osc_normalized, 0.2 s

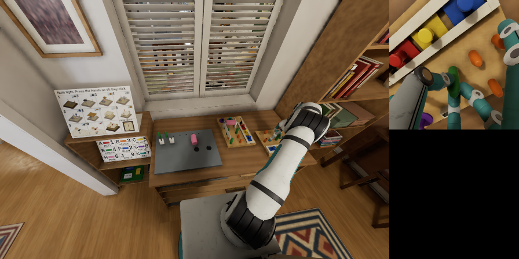R 532 -506 84, 4 1 -100, 100 1 4, 10, tips 0 -14 145, 89 -29 145, 8 10 146, -8 11 146, -89 -29 145. Base. Head -8 48. Camera 33 197 810, 66 -10 -75, -14 -99 2

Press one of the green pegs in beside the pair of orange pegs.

[-0.003, 0.000, -0.035, 0.000, 0.000, 0.000, 0.66, 0.000, -0.003, 0.006, 0.000, 0.000, 0.000, 0.000, 0.000, 0.000, 0.000, 0.000, 0.000, 0.000, 0.000, 0.000, 0.000, 0.000, 0.000, 0.000, 0.000]
